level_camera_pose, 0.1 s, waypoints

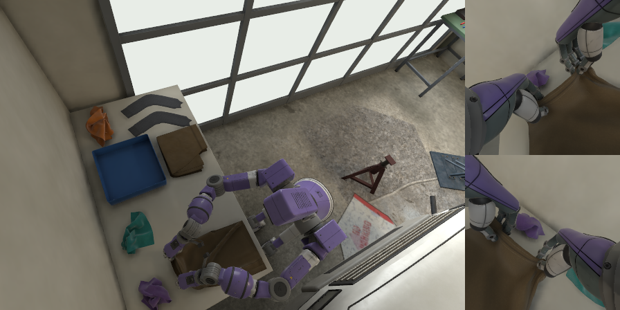R -86 1410 167, -4 99 -11, -80 -10 -60, 0, tips 18 46 121, 25 57 125, 3 54 123, -13 52 122. L -23 1422 64, -8 100 3, 95 6 29, 1, tips 17 -44 121, 20 -61 125, 4 -59 124, -12 -56 121. Base. Camera 1469, 13 87 47, 99 -15 0
R478852292496599489420490440000t500500500i500500500m500500500r500500500 L494855266492600503595506529001t500500500i500500500m500500500r500500500 B500500500

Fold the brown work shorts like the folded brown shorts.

R479848292494599487421487440000t502525486i494481492m502494497r500501500 L495850266489599503595510529000t502475486i499522491m500508497
